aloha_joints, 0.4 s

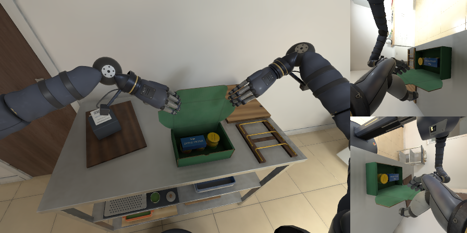R joints 61 61 -42 77 122 -98 -125, 535 -338 250, 45 41 -80, -67 74 0, 68, tips 15 5 124, 21 88 125, 4 88 125, -12 89 122, -28 91 109. L joints 86 31 -80 96 112 -53 -85, 526 -41 252, 46 -39 -80, 64 77 0, 69, tips 15 -5 124, 21 -89 126, 4 -90 125, -12 -89 122, -27 -90 108. Torso joints 795. Base. Head -9 46. Camera 131 -13 607, 69 -11 -72, -16 -99 0
[1.493, 0.541, -1.403, 1.683, 1.961, -0.921, -1.480, 0.72, 0.015, -0.005, 0.124, 0.021, -0.089, 0.126, 0.004, -0.090, 0.125, -0.012, -0.089, 0.122, -0.027, -0.090, 0.108, 1.065, 1.061, -0.726, 1.348, 2.127, -1.714, -2.178, 0.71, 0.015, 0.005, 0.124, 0.021, 0.088, 0.125, 0.004, 0.088, 0.125, -0.012, 0.089, 0.122, -0.028, 0.091, 0.109, 0.795, 0.000, 0.000, 0.000, -0.164, 0.799]

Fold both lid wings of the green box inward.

[1.455, 0.442, -1.426, 1.546, 1.955, -0.913, -1.550, 0.71, 0.015, -0.005, 0.124, 0.021, -0.089, 0.126, 0.004, -0.088, 0.126, -0.012, -0.089, 0.122, -0.027, -0.090, 0.108, 1.060, 0.984, -0.767, 1.308, 2.076, -1.664, -2.197, 0.71, 0.015, 0.006, 0.125, 0.021, 0.088, 0.125, 0.004, 0.089, 0.125, -0.013, 0.089, 0.122, -0.028, 0.090, 0.108, 0.796, 0.000, 0.000, 0.000, -0.162, 0.799]
